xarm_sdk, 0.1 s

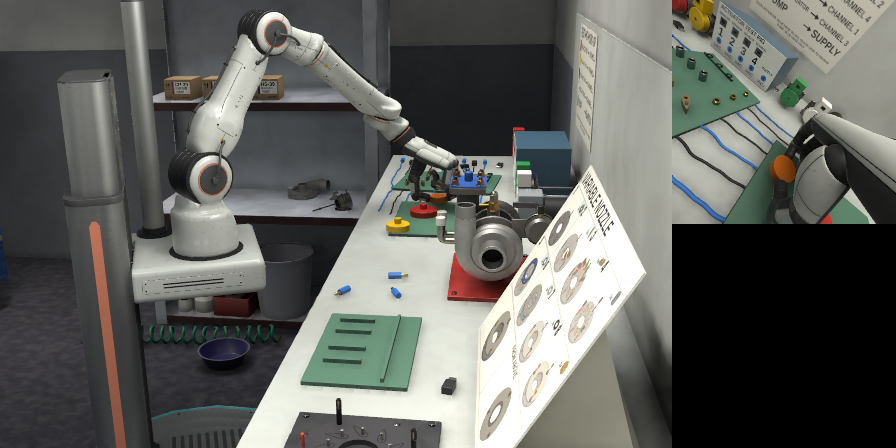R 691 211 839, 6 -2 -100, 96 -26 6, 22, tips 23 35 154, 24 97 157, 9 62 94, -14 58 84, -30 57 76. Base. Camera 27 -1835 1450, 17 94 -30, 98 -19 -3
arm.set_servo_cartesian([691.3, 211.0, 838.7, 176.6, 0.3, 74.9])
arm.set_gripper_position(140)
arm.move_thumb(23.1, 35.4, 154.1)
arm.move_index(23.8, 96.5, 156.6)
arm.move_middle(9.1, 61.9, 94.4)
arm.move_ring(-13.6, 58.0, 83.7)
arm.move_little(-30.3, 57.4, 75.9)
base.move(0.0, 0.0, 0.0)

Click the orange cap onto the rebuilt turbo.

arm.set_servo_cartesian([690.9, 211.1, 846.1, 176.7, 0.4, 74.9])
arm.set_gripper_position(47)
arm.move_thumb(24.0, 44.1, 151.4)
arm.move_index(24.9, 87.2, 153.8)
arm.move_middle(9.1, 62.4, 90.4)
arm.move_ring(-14.6, 58.7, 81.0)
arm.move_little(-30.3, 58.4, 72.9)
